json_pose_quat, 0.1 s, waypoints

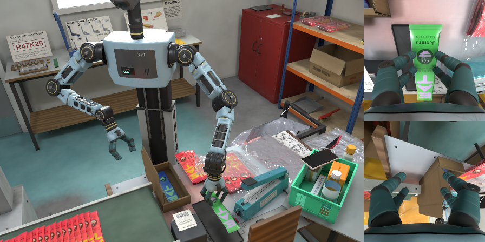R 289 -52 152, 31 48 -82, -84 55 0, 70, tips 19 -43 131, 19 43 131, -19 43 131, -19 -43 131. L 444 411 76, 0 0 -100, -57 82 0, 34, tips 19 27 131, 19 -23 131, -19 -23 131, -19 27 131. Base. Camera 1362 506 1114, -81 -19 -56, -20 98 -5
{"right": {"position": [0.289, -0.052, 0.152], "rotation": [0.264, -0.453, 0.839, 0.144], "gripper": 0.070, "thumb": [0.019, -0.043, 0.131], "index": [0.019, 0.043, 0.131], "middle": [-0.019, 0.043, 0.131], "ring": [-0.019, -0.043, 0.131]}, "left": {"position": [0.444, 0.411, 0.076], "rotation": [0.000, 0.299, -0.954, -0.001], "gripper": 0.034, "thumb": [0.019, 0.027, 0.131], "index": [0.019, -0.023, 0.131], "middle": [-0.019, -0.023, 0.131], "ring": [-0.019, 0.027, 0.131]}, "base": [0.000, 0.000, 0.000]}

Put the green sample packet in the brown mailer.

{"right": {"position": [0.289, -0.052, 0.153], "gripper": 0.069, "index": [0.019, 0.044, 0.131], "middle": [-0.019, 0.044, 0.131], "ring": [-0.019, -0.043, 0.132]}, "left": {"position": [0.437, 0.407, 0.108], "rotation": [0.002, 0.303, -0.953, -0.002], "gripper": 0.019, "thumb": [0.019, 0.017, 0.129], "index": [0.019, -0.010, 0.127], "middle": [-0.019, -0.011, 0.127], "ring": [-0.019, 0.013, 0.128]}}
